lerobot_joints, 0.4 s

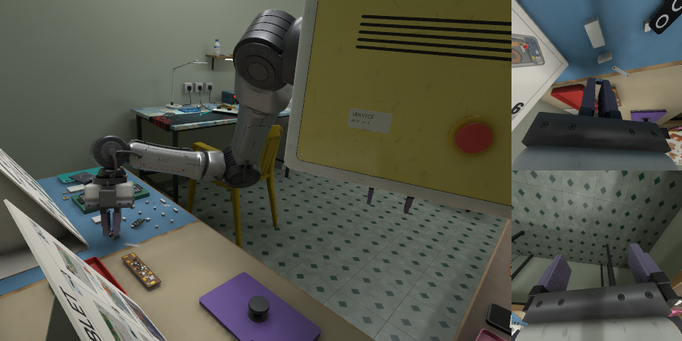R joints 81 18 -116 99 -104 64 -94, 447 -35 908, 0 0 -100, 0 -100 0, 94. L joints 35 16 123 118 -57 -100 -107, -53 538 900, -24 -20 -95, 63 -77 0, 9. Torso joints 446. Base. Camera -499 28 1310, 87 34 -37, 40 -91 9
{"right_j1.pos": 80.8, "right_j2.pos": 17.6, "right_j3.pos": -115.7, "right_j4.pos": 98.5, "right_j5.pos": -104.3, "right_j6.pos": 63.7, "right_j7.pos": -93.7, "right_grip.pos": 100, "left_j1.pos": 35.4, "left_j2.pos": 15.6, "left_j3.pos": 122.6, "left_j4.pos": 117.9, "left_j5.pos": -56.7, "left_j6.pos": -100.0, "left_j7.pos": -106.9, "left_grip.pos": 10, "t1.pos": 445.7, "forward.pos": 0.0, "left.pos": 0.0, "turn_left.pos": 0.0}

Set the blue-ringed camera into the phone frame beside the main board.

{"right_j1.pos": 80.9, "right_j2.pos": 17.6, "right_j3.pos": -115.7, "right_j4.pos": 98.7, "right_j5.pos": -104.2, "right_j6.pos": 63.7, "right_j7.pos": -93.6, "right_grip.pos": 100, "left_j1.pos": 44.9, "left_j2.pos": 25.1, "left_j3.pos": 117.0, "left_j4.pos": 105.7, "left_j5.pos": -68.8, "left_j6.pos": -97.9, "left_j7.pos": -88.6, "left_grip.pos": 8, "t1.pos": 445.1, "forward.pos": 0.0, "left.pos": 0.1, "turn_left.pos": 0.0}
